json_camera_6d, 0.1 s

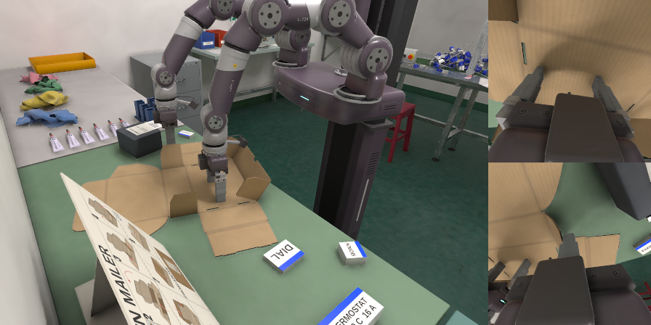R -246 -65 1033, 0 89 45, -30 -43 85, 0. L -83 75 910, -2 86 51, -32 -49 81, 94. Base. Camera 545, 2 -86 -51
{"right": {"position": [-0.246, -0.065, 1.033], "rotation": [-0.953, 0.137, -0.269, -0.301, -0.429, 0.852], "gripper": 0.000}, "left": {"position": [-0.083, 0.075, 0.910], "rotation": [-0.947, 0.147, -0.287, -0.322, -0.488, 0.811], "gripper": 0.094}, "base": [0.000, 0.000, 0.000]}

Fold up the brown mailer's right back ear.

{"right": {"position": [-0.235, -0.047, 0.999], "rotation": [-0.952, 0.132, -0.277, -0.306, -0.485, 0.819], "gripper": 0.000}, "left": {"position": [-0.082, 0.083, 0.914], "rotation": [-0.947, 0.152, -0.283, -0.321, -0.490, 0.811], "gripper": 0.094}, "base": [0.000, 0.000, 0.000]}
